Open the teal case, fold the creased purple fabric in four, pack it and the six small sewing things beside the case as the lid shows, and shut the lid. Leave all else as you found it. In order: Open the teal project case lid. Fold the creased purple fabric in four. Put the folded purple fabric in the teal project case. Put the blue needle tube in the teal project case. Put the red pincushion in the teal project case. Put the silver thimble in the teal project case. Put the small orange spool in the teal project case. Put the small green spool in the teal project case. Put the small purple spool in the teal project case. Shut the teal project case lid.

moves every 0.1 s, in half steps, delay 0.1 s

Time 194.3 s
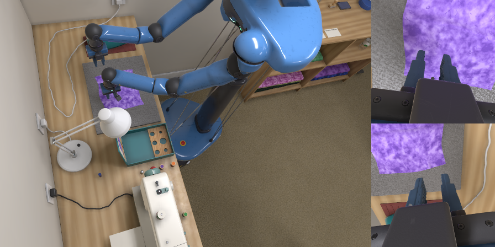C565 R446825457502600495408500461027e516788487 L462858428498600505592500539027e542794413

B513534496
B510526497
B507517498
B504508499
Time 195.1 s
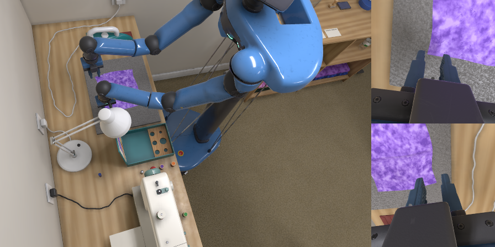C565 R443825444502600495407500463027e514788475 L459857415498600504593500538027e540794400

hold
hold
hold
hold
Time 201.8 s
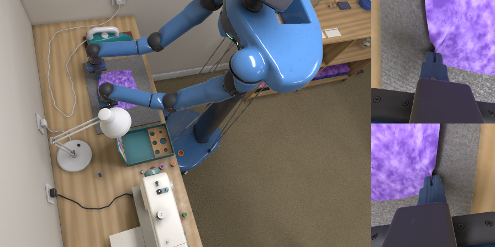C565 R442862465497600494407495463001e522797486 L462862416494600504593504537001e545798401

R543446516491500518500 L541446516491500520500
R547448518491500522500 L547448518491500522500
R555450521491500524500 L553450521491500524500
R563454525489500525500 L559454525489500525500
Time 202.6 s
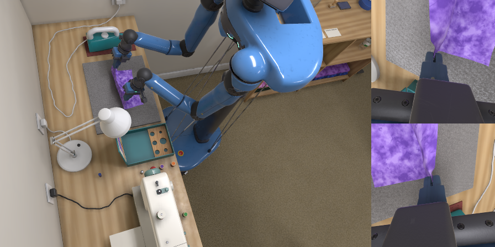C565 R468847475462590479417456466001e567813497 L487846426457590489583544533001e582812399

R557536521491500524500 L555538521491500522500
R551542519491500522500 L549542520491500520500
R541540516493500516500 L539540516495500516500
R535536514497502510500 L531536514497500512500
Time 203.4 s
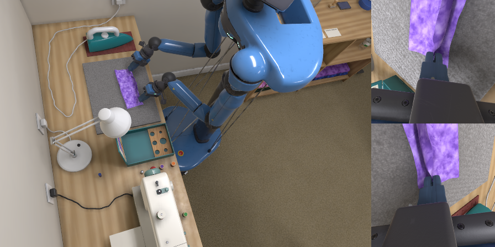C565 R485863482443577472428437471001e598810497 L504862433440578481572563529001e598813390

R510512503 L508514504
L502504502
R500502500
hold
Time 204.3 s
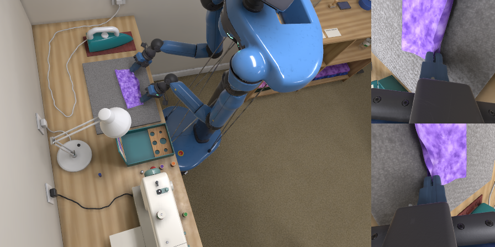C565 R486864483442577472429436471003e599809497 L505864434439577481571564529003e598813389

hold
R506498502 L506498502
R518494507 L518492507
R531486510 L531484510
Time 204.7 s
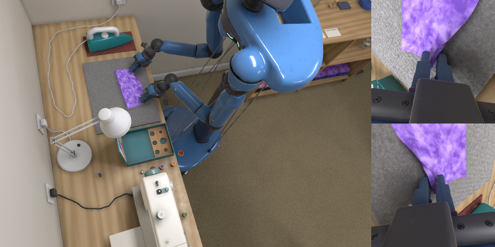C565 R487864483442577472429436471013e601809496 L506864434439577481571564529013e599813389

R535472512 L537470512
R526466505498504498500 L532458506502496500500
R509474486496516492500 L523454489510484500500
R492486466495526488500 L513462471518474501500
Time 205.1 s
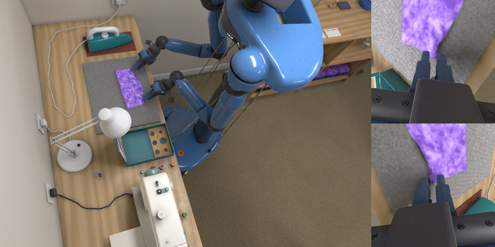C565 R493858484443577473427437474013e606807496 L513856436439577481570564532013e601813386

R481494449493534484500 L504476458522466501500
R479496435491538482500 L500486450524462499500
R480484423489544481500 L497488444528458501500
R486468413487548479500 L497488440530452501500
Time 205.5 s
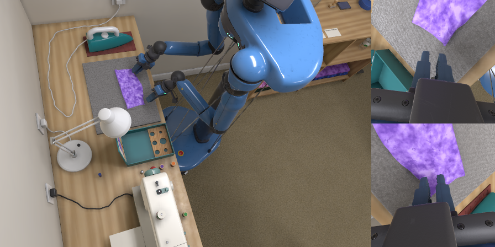C565 R490856472446583483416445498013e595810506 L514851426444580479558555560013e605812383

R487460409487550477500 L499488438530450501500
R489460406487550475500 L501486436530452501500
R489464404489550475500 L499486436532452500500
R489466404489550475500 L499488438532450500500
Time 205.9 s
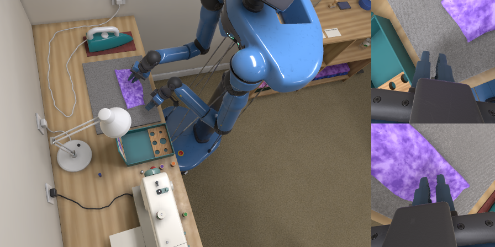C565 R487848452457590494415462535013e573813498 L514848412452585480530537588013e610812384

R491472406487550475500 L499488440530450503500
R496480410487550477500 L497486440530452503500
R509500429489550477500 L499486442528454501500
R526524455489550477500 L499488446526456501500
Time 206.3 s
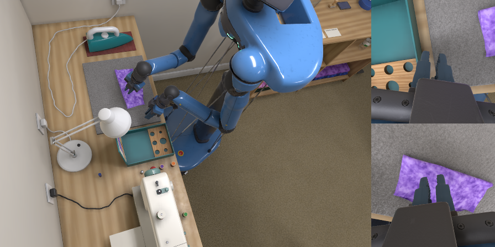C565 R486843432472596499430480568013e557811483 L513845399458589484493514599013e613811388

R541546484487548477500 L498490460522466501500
R550560508487544479500 L499492474514478499500
R545554514491534484500 L501496488506488500500
R531538510494522490500 L500498496
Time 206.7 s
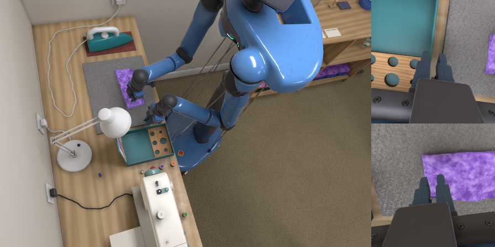C565 R495854429489599498456496590013e559811484 L513844391461591488471500596013e613812390

R514520505496510494500
R504508502
hold
R500498500500500500500
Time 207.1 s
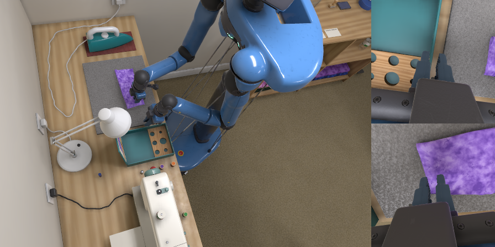C565 R498858430492600497462500593013e560812486 L513844390461591488470500596013e613812390

R500500500500500500524
R500512500502500500500
R502524496504500502500
R502532496
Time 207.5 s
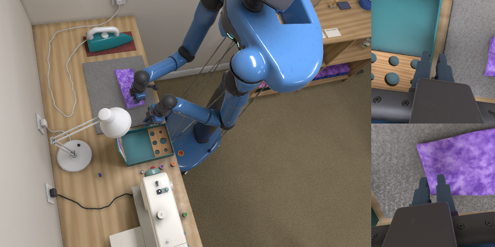C565 R498860430492600498462499593029e560812485 L513844390461591488470500596013e613812390

R500534498502500502500
R498530500
R498524504
R497514510
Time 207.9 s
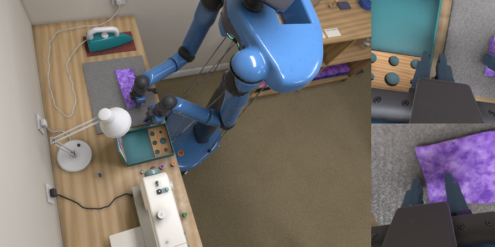C565 R498867429491600499462497593037e560812485 L513844390461591488471500596013e613812390

R495504516
R495504514
hold
hold
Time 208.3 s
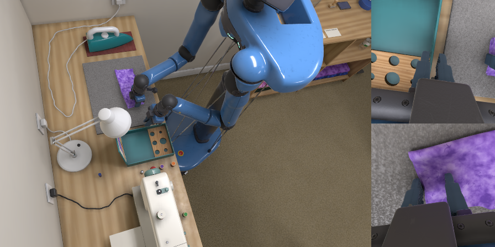C565 R497867431491600499462497593037e561812486 L513844390461591488470500596013e613812390

R500504504500500500494
hold
hold
hold
R500504500500500500494
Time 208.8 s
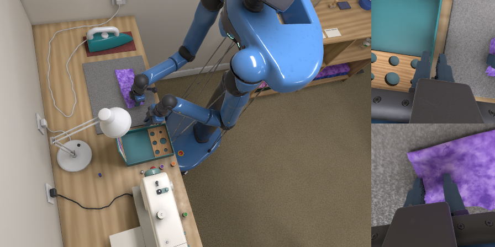C565 R497867432491600499462497593031e561812486 L513844390461591488471500596013e613812390

hold
R502504498500500498494
hold
R500504500500500500494
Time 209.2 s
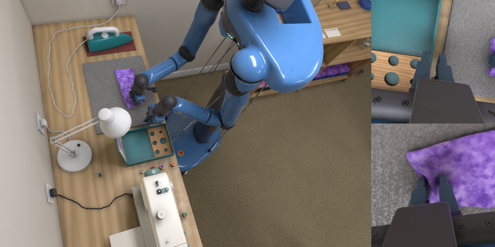C565 R497867432491600500463497593020e560812486 L513844391461591488471500596013e613812390

hold
R502504498498500500495
hold
R500504498498500498497 L500500500
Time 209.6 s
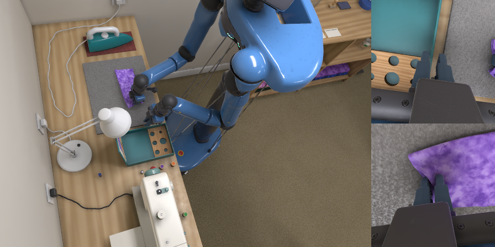C565 R497867432491600500463497593010e561812486 L513844390461591488471500596013e613812390

hold
R502504498500500500497
hold
hold
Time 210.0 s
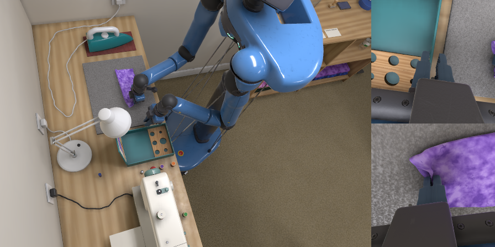C565 R497867432491600500463497593002e561812486 L513844390461591488471500596013e613812390

R500502500
R500498500500500500497
R500496500
hold
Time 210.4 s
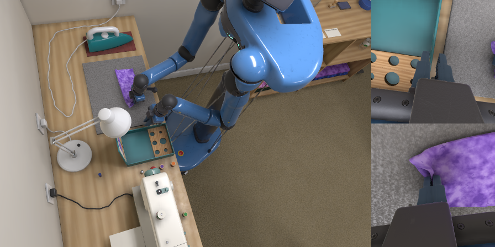C565 R497867432491600500463497593002e561812486 L513844390461591488470500596013e613812390

R500498500498500500504
hold
hold
hold
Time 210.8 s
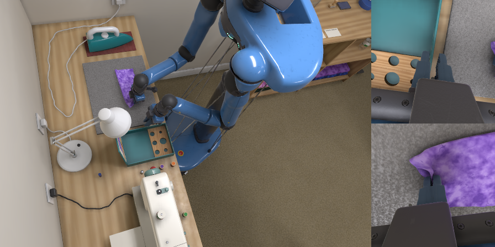C565 R497867432491600499463497593002e561812486 L513844390461591488471500596013e613812390

hold
R496486508496500498490
R493472520490500495500
R488458533484500493500
R486448541480500491500
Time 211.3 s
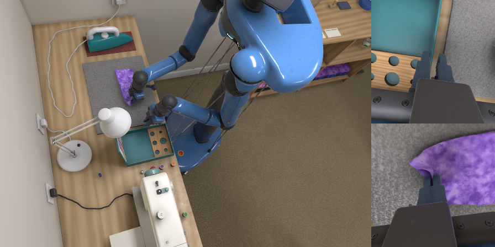C565 R496862435494600494463503593002e562812489 L513844390461591488471500596013e613812390

R482446549478500491500
R477448557475500489500
R475452565471500487500
R471460570471500487500
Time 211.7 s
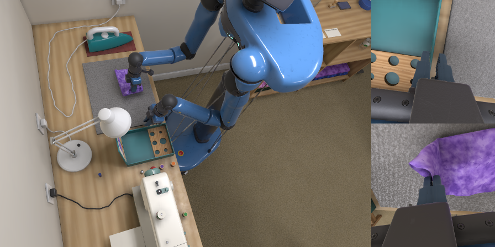C565 R491850446501597475464524590002e561812493 L513844390461591488471500596013e613812390

R472480573471500489500
R472504573471500489500
R471524570473500489500
R475536565477500489500
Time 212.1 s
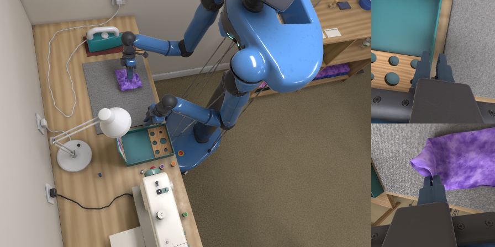C565 R485848463509588454467547582002e556812497 L513844390461591488471500596013e613812390

R481538555482502491500
R484536543486502495500
R486536537490500497500
R488534533492500496500
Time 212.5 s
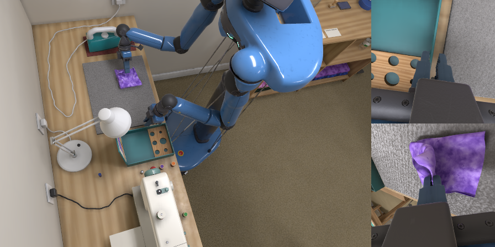C565 R480856474514580442470560575002e551811500 L513844390461591488471500596013e613812390

R489530527494500498500
R491526520494500498500
R495514512
hold
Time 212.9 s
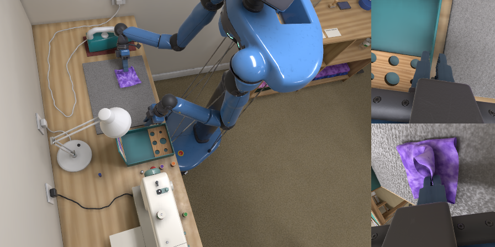C565 R478863479516576437471564571002e547809502 L513844390461591488471500596013e613812390

R502500500
hold
hold
R500500500500500500512 L495502516500500498528
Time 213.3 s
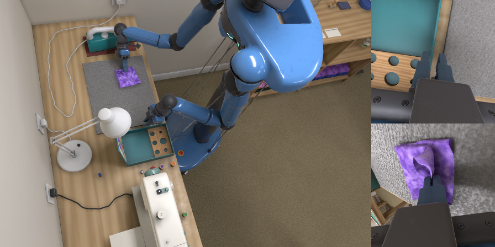C565 R478863480516577438471564571002e547810502 L513844390461591488471500596013e613812390

R498498502 L486506535502500496500
R495496514 L475512557504498494500
R489490529 L468516578504496492500
R486474535 L463516592503496490500
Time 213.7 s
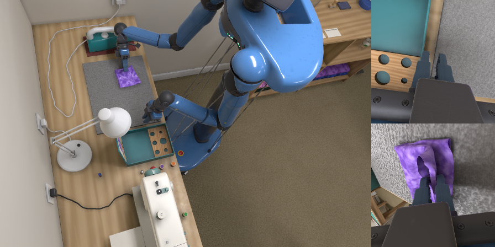C565 R478862482516577438471564571014e546809503 L509846400464593489469500595016e603813390

R486460535 L463516596503498488500
R490456531506504506500 L463518596505498488500
R493458526515508513500 L463518598505496488500
R497470522521512517500 L463516596505498490500
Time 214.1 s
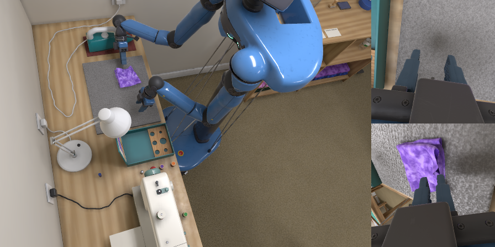C565 R474854489512579440471560574014e546809504 L501850421473596490467500594041e585813397

R499482518525516519500 L463516596505498490500
R501486516527516519500 L463518596505496490500
R501488516525516521500 L461516596505496490500
R499488518525516521500 L463516592505498490500
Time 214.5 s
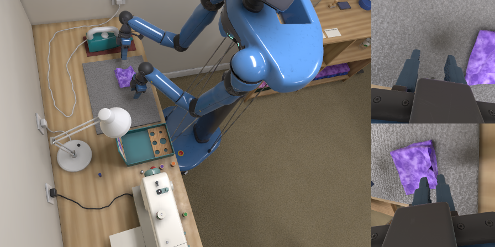C565 R474849493493590456473541587014e556812501 L492854443481598492464500593041e569808408

R499488518527516521500 L466514584505498490500
R499486518527516523500 L475510561504498492500
R501486518525514523500 L486506537504500496500
R503486516525514519500 L495502518
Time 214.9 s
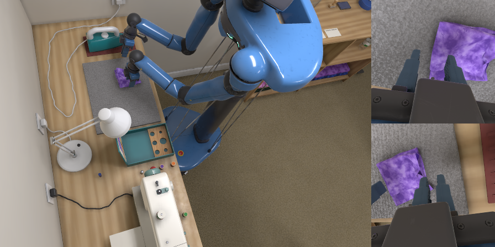C565 R474847497474594477479518596014e567813498 L486857459488599494463501593041e558801417

R503486514523514517500
R500488510517510515500
R500492508510506509500 L498500498
R500498506504504506500
